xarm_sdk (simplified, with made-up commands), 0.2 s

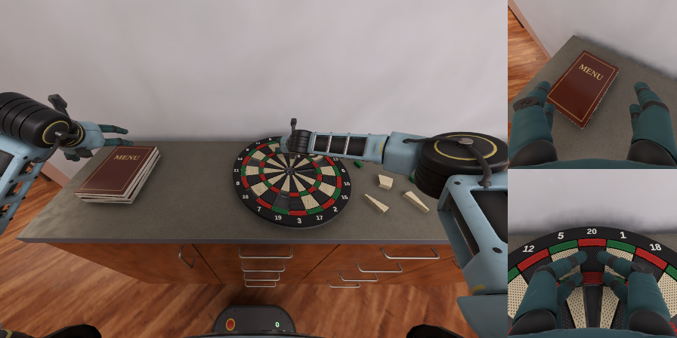R 700 -141 59, 75 -1 -66, -1 -100 0, 13, tips 19 -15 130, 19 14 129, -19 22 131, -19 -22 131. L 510 435 218, 61 35 -71, 50 -87 0, 112, tips 19 66 131, 19 -66 131, -19 -66 131, -19 66 131. Base. Head 0 47. Camera 134 1 522, 68 0 -73, 0 -100 0
right.set_servo_cartesian([699.7, -140.7, 58.6, 179.9, -48.5, -0.4])
right.set_gripper_position(97)
right.move_thumb(18.6, -14.7, 129.6)
right.move_index(18.6, 14.3, 128.7)
right.move_middle(-18.6, 22.5, 131.2)
right.move_ring(-18.6, -22.2, 131.3)
left.set_servo_cartesian([509.9, 435.3, 217.5, 179.7, -45.0, 30.2])
left.set_gripper_position(850)
left.move_thumb(18.6, 66.1, 131.1)
left.move_index(18.6, -66.1, 131.0)
left.move_middle(-18.6, -66.1, 131.0)
left.move_ring(-18.6, 66.1, 131.0)
base.move(0.0, 0.0, 0.0)
head.move(0.0, 47.0)

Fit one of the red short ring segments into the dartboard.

right.set_gripper_position(253)
right.move_thumb(18.6, -27.7, 131.6)
right.move_index(18.6, 27.2, 131.7)
right.move_middle(-18.6, 27.5, 131.2)
right.move_ring(-18.6, -27.2, 131.3)
left.set_servo_cartesian([509.9, 435.2, 217.6, 179.7, -45.0, 30.1])
